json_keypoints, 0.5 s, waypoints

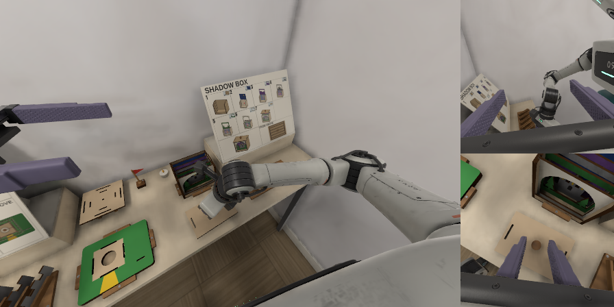R 412 -37 61, 33 23 -92, 57 -82 0, 42. L 376 117 427, -2 -100 -7, -100 2 2, 128. Base. Camera 148 -25 557, 68 -21 -70, -30 -95 0
{"right": {"points": [372.3, -64.6, 171.4, 393.7, -11.3, 61.5, 429.3, -62.5, 61.3]}, "left": {"points": [378.5, 237.0, 435.2, 301.6, 119.0, 428.7, 449.5, 115.7, 425.1]}, "base": [0.0, 0.0, 0.000]}

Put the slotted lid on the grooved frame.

{"right": {"points": [372.5, -64.2, 136.2, 393.8, -10.9, 26.3, 429.5, -62.0, 26.1]}, "left": {"points": [378.2, 237.0, 435.2, 301.6, 118.9, 428.7, 449.5, 115.8, 425.0]}}
